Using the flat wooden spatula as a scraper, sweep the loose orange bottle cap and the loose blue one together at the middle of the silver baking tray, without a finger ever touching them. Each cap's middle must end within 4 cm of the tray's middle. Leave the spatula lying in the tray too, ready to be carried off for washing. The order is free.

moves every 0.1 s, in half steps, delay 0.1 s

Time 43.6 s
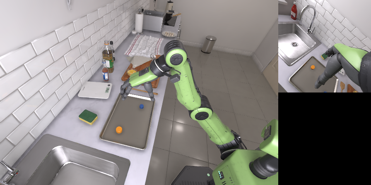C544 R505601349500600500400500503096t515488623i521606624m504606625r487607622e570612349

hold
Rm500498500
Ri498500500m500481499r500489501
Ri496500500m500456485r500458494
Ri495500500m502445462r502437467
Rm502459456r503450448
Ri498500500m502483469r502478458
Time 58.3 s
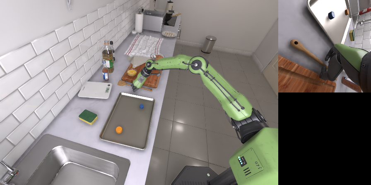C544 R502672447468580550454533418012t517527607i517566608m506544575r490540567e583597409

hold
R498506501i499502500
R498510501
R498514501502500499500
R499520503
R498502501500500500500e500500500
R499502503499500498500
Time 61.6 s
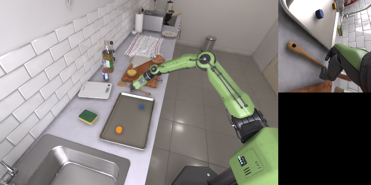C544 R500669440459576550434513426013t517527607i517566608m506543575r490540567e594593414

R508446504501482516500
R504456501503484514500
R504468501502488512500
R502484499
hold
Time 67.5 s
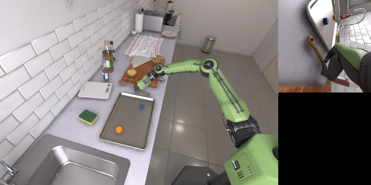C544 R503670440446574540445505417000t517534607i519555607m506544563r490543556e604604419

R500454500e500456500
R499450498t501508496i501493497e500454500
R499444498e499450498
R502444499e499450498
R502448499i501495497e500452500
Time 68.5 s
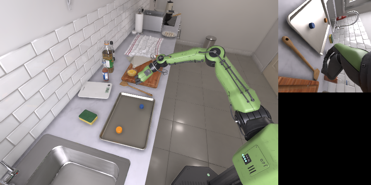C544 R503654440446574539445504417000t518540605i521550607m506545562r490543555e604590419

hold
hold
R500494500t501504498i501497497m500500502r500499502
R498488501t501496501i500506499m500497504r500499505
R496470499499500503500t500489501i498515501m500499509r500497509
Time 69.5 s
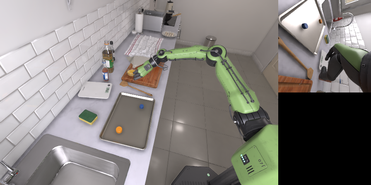C544 R502643440443573537446501416014t517527607i518567608m506543573r490540565e605587418

R499484498498500501500
Rt500501500
R500498500
hold
hold
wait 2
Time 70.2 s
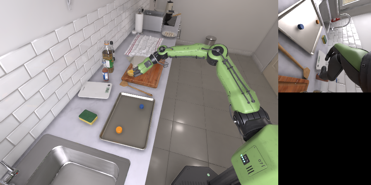C544 R502639440442573536446499416012t517528606i518567608m506543574r490540566e605585417

R500508500e500510500
R500522500e500524500
R500540500e500538500
R500550500e501546502
R500558500e501550502
R500554500e501550502
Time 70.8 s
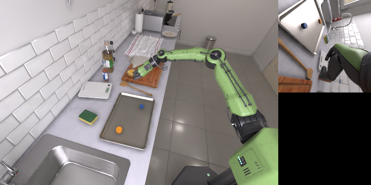C544 R502646440442573536446499416012t517528606i518567608m506543574r490540566e605592418

R499550498e500548500
R499546498e500546500
R499544498e500546500
R500546500e500546500
R500546500e500546500
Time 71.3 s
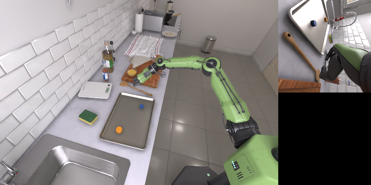C544 R502659440442573536446499416012t517528606i518567608m506543574r490540566e605605418

R500546500e500546500
R500540500e499544498
R500528500e499536498
R499512498e499520498
hold
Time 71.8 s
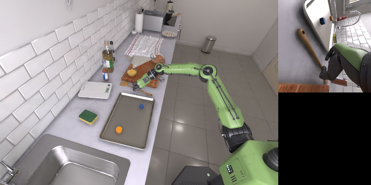C544 R502670440442573536446499416012t517528606i518567608m506543574r490540566e605617417

hold
R500500500
hold
R500502500
R500504500
R501510502
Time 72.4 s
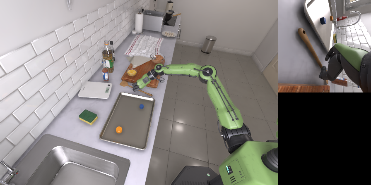C544 R502670440442573536446499416012t517528606i518567608m506543574r490540566e605617417

R501512502500502500500
R501514502
R502512499
R502512499
R500512500500502500500
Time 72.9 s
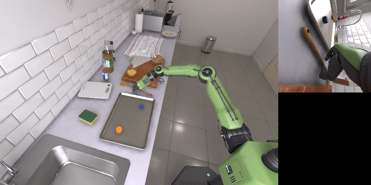C544 R502673441443573537445499416012t517528606i518567608m506543574r490540566e605618418

R500512500
R500512500500502500500
R500514500500502500500
R500500500500500500500
Rt501500501
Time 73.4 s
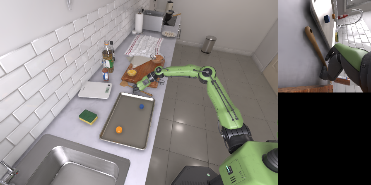C544 R502674441443573538444499417012t517528606i517567607m506543574r490540566e605618418

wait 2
R500502500
hold
R499502498t501503500i500497500
R499502496t501504500i500495500
R496502493500502500500
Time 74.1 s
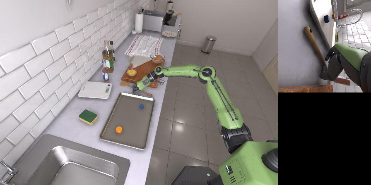C544 R502674441443573538444499417010t517529606i518565608m506543574r490540566e605618418

R495502491t501503500i501495500
R495502491498502501500i500495500
R497502491498502501500t500502500i500495500
R497502491t500502500i500495500
Rt500503500i500495500
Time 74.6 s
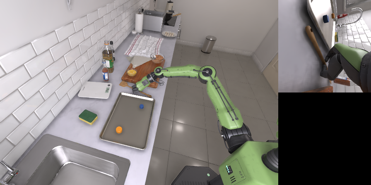C544 R501674439443573538443499418003t517533606i518558608m507543574r490540566e605618418

Ri500496500
Rt501504498i501497498m500500499r500500499
Rt502510494i502492494m500500497r500500497
Rt502515491i503487491
R499504498t502514492m500500497r500500497
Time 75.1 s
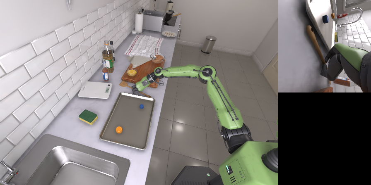C544 R501674439443573538443498418000t517534606i519556607m507543573r490540565e605617418

Rt502515492i503485491m500500497r500500497
Rm500500497
R499500498m500500497r500500497
R500494500e500492500
R500486500m500500497r500501497e500482500
